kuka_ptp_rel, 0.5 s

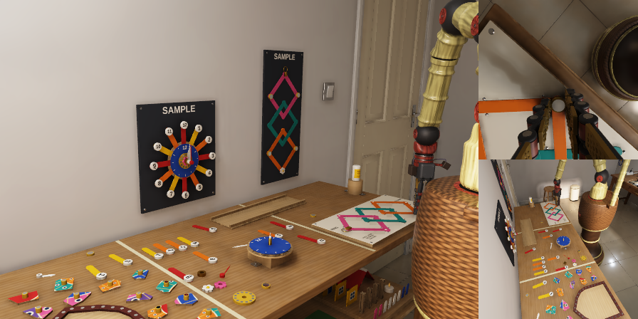R joints 42 23 43 95 0 18 -93, 389 -327 35, 0 0 -100, -77 64 0, 20. Torso joints 267. Base. Camera -344 1097 527, 77 -60 -21, -62 -79 1

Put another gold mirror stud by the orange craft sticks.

PTP_REL {A1 0.09, A2 -0.01, A3 0.00, A4 -0.01, A5 0.03, A6 0.01, A7 -0.11}
GRIP(35.1)
